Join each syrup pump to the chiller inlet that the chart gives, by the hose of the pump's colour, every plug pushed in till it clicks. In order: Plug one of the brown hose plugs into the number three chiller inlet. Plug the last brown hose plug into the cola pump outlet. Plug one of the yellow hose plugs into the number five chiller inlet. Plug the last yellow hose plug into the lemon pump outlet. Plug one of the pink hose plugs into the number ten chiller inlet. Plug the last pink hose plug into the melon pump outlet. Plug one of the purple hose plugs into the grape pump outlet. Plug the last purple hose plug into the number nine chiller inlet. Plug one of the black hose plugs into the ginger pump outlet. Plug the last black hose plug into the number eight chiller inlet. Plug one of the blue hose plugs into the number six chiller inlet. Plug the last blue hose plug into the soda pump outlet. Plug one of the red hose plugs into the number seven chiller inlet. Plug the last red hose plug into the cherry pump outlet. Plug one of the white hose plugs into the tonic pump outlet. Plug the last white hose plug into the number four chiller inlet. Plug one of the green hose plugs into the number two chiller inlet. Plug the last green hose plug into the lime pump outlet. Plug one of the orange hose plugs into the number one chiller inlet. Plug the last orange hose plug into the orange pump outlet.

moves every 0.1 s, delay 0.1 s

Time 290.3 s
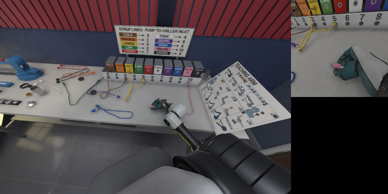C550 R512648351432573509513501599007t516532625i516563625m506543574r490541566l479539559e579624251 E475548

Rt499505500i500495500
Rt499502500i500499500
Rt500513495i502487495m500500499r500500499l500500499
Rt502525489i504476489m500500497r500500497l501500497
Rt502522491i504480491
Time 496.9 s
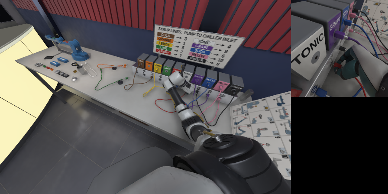C550 R583641389518588544592500461002t516535624i516560625m507545563r490543555l478542551e558618299 E475548

Rt503530486i506470485
R500498502500501500500t504534483i507467482
R500499504500504500500i507466482
R499499506501506500500t504534482
R499499507501508500500
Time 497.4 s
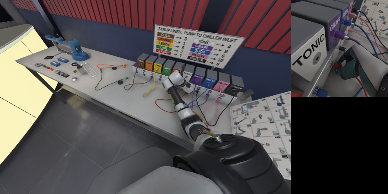C550 R583641389520588544591500458001t516536624i516559625m507545563r490543555l478542551e557617301 E475548

R499499506500508500500
R500498507500508500500
R500499507501507500500
R500499508501506500500
hold
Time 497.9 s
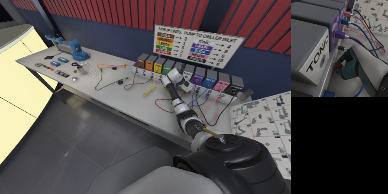C550 R583641391525588540584500446000t513538623i515561625m507545563r490543555l478542551e552614307 E475548

R500499506501501500500
hold
hold
R500498507501501500500t508531484i508463480
R500497509501503500500
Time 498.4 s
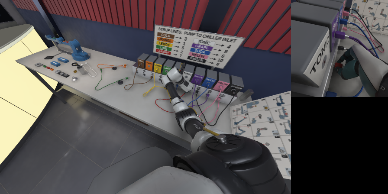C550 R583641392527588539583500444000t512539622i515561626m507545563r490543555l478542551e551613309 E475548

R500497510501504500500
R499498510501505500500t507532484
R498498509501505500500
R499498509501504500500
R499498509501503500500t509528485
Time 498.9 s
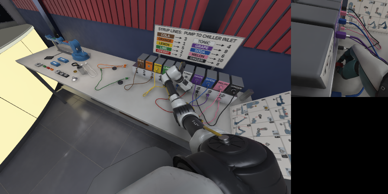C550 R583641393530588536577500436000t511541622i515564626m507545563r490543555l478542551e547609313 E475548

R500498509501503500500
hold
hold
hold
R501498504502490500500t505514494i504478492
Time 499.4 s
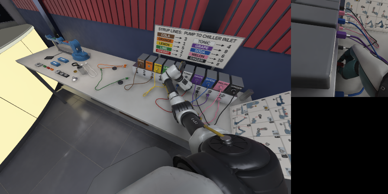C550 R584641394532588534574500433000t509543621i515565626m507545563r490543555l478542551e545607316 E475548

R502499500502481500500t500499500i500499500
R503499497502475500500t500498500i500502500
R504499494501476500500t501496500i500503500
R502499494500484500500t501498500
R501497496i500503500
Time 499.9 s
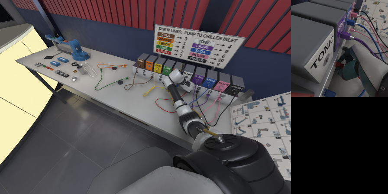C550 R584641392519588544591501459004t510537622i515566626m507545563r490543555l478542551e555615304 E475548

R498492495
R497485492t499502499i500502500
R496476489t499503499i500499500
R495468487501499499500i500498500
R488458488502492497500t502496501i500497500m500499505r500498504l500498503
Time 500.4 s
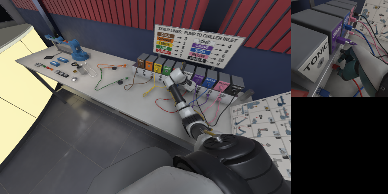C550 R583635389518588544592501461004t509538621i515569626m507545563r490543555l478542551e559616301 E475548

R480450491503484495500t504493502i500497499m500498507r500499503
R473446497503479496500t504493502i500497499m499499508r500498506l501498506
R469448502502476498500t503495502r500499504l500500504
R465458508499472502500t502497501i500499500m499501504l500500502
R462470510496468504500m500500502r500500502l500500502
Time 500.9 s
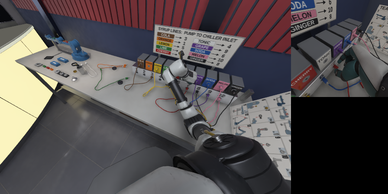C550 R571611388507585552600497491009t513530624i515565625m506543571r490541562l478540557e561616300 E475548

R459480511494466505500m500500502r500500502
R459488509493466504500r500500502
R458492508493466503500m500501501r500500502l501500501
R458495506495466502500r500500502
R456497504497465502500t501500501l500500501
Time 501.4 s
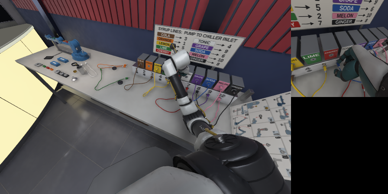C550 R550604392475590536588506548010t514530624i515565625m506543574r490541565l479540559e559613305 E475548

R457498502498465501500l500499501
R461498500500469501500
R467498499501474502500
R480498499501485502500
R492498499501494501500
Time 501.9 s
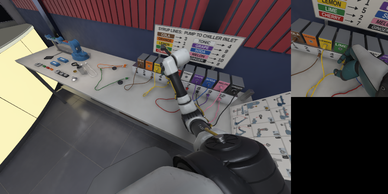C550 R530604393459590516552508585010t515530625i515565625m506544574r490540566l479539560e558612306 E475548

hold
R500499498500500500500
hold
B498500496
R499498499 B491501484
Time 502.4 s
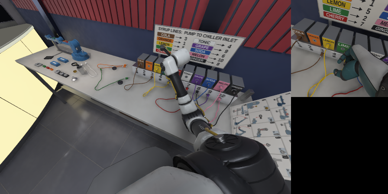C550 R530604393458589516550508586010t515530625i515565625m506544574r490540566l479539560e558612306 E475548

B482503467
B473505451
B466507438
B462508431
B461508429
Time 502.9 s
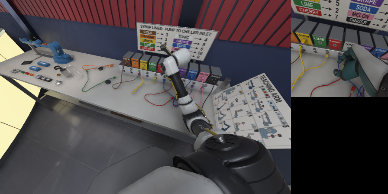C550 R530603392458589516550508586010t515530625i515565625m506544574r490540566l479539560e556612308 E475548

B463507433
B467506441
B474505453
B484503469
hold
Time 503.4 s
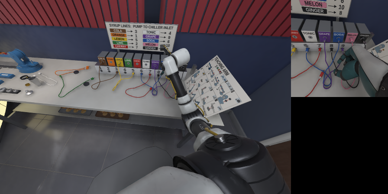C550 R529603393458589516550508586010t515530625i515565625m506544574r490540566l479539560e556612309 E475548

hold
hold
hold
hold
hold
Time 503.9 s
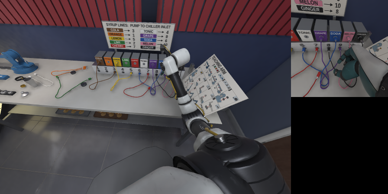C550 R530604393458589516550508586010t515530625i515565625m506544574r490540566l479539560e558612305 E475548

hold
hold
hold
hold
R498498498500499500500
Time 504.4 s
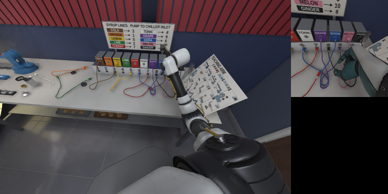C550 R530604393458589516550508586010t515530625i515565625m506544574r490540566l479539560e558612306 E475548

R489499497501492500500
R478501495501484500500
R464505492502474501500
R454509490503467502500
R450518486503464502500
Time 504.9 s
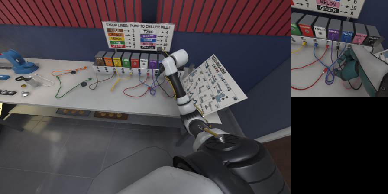C550 R519605391455589506526506596010t515530625i515565625m506544574r490540566l479539560e557613306 E475548

R451528484502465503500
R457539482501467503500
R464547481500469503500
R472552482501472503500
R478554483502476503500
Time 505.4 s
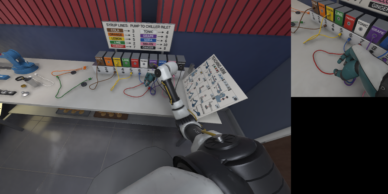C550 R498623382455587481469504595010t515530625i515565625m506544574r490540566l479539560e551618301 E475548

R486545488503482502500
R493532492502488502500
R498514497502495501500
R499505498
hold
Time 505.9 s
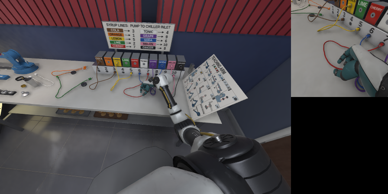C550 R493640378457586474448500585010t515530625i515565625m506544574r490540566l479539560e549622296 E475548

R499498498500500500500
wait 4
R501498499
hold
hold
hold
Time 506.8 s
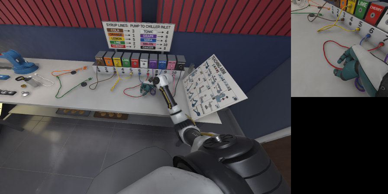C550 R494640378457587474448500585010t515530625i515565625m506544574r490540566l479539560e549622296 E475548

R497507502t500505499i500497499
R495514504t501515496i502487497m500500498r500500498l500501498
R495516503t500506498i501495499m500499500r500499500l500501500
R498513501t501513495i502488496m500500498r500500498l500500498
R500508499t499493502i499505502m500500501r500500501l500500501
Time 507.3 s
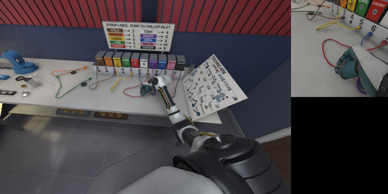C550 R492645380457587474448500585000t516540622i516556623m506543573r490540565l478539559e547622296 E475548

R500504498
hold
R499500499t500496501
Rt500496501
hold
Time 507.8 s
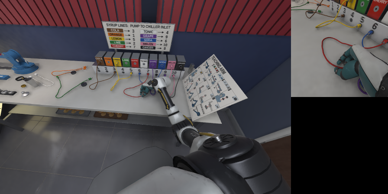C550 R492648380457587474448500585002t516535624i516560625m506544574r490540566l478539560e546623296 E475548

Rt499496501i500501500
Rt499503500i500496500
hold
Ri500495500
Rt499504500i501495500
Ri501495500
Rt499504500i501495500
